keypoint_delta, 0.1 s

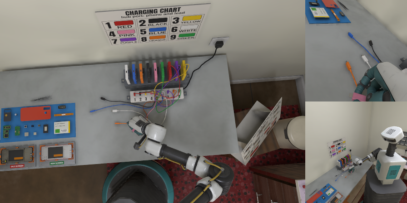R -110 1221 55, -17 96 -24, -71 5 71, 0, tips 16 36 105, 18 58 109, 6 45 62, -10 43 56, -22 42 51. Base. Camera 2091, -1 99 17, 100 1 0

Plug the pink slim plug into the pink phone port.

R511523490483494495489493488t502504499i501494496m500500500r500499500l500500500 B500500500
